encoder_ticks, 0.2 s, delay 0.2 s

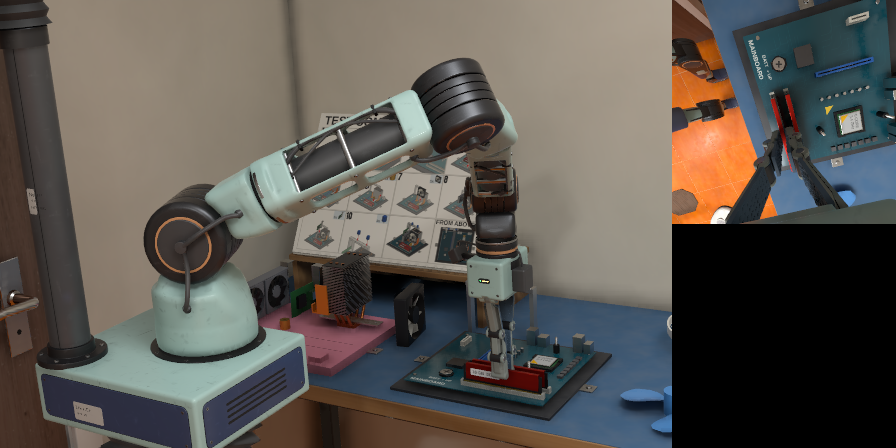R joints 66 65 60 104 111 -57 -65, 477 -198 46, 0 -1 -100, 100 0 0, 8. Torso joints 389. Base. Camera -940 -894 726, 79 55 -27, 55 -83 -8
2804,2783,2731,3236,3308,1397,1307,8,389,0,0,2048

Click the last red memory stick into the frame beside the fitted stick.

2808,2777,2735,3241,3314,1394,1305,20,389,0,0,2048
